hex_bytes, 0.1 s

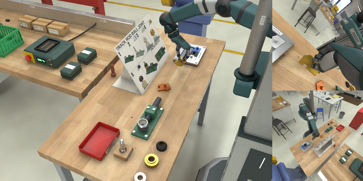R 221 849 1204, -8 99 -10, 84 1 -54, 5, tips 16 34 125, 24 53 126, 6 55 125. Base. Camera 961, -3 67 74, 100 4 0

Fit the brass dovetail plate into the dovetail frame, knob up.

7EA8017C98227DB7B3FFF800800800800800800800800800800800800
